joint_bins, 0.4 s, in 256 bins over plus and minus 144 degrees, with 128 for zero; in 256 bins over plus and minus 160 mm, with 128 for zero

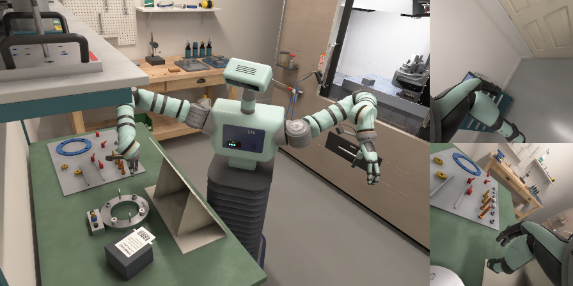R joints 118 96 -123 112 -115 129 -34, 327 -436 124, 1 0 -100, -96 -27 -1, 36, tips 12 15 104, 20 64 105, 5 64 105. L joints 77 140 -51 129 126 -79 67, 330 448 304, 0 0 -100, -91 -42 0, 81, tips 13 10 103, 18 -89 104, 3 -90 105. Torso joints 229. Base. Camera 1263 117 882, -85 -18 -50, -23 97 5

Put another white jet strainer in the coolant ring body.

127 145 129 133 113 139 118 114 128 128 128 128 128 128 128 128 128 128 128 128 128 128 128 128 255 128 128 128 128 128 128 128 128 128 129 128 128 128
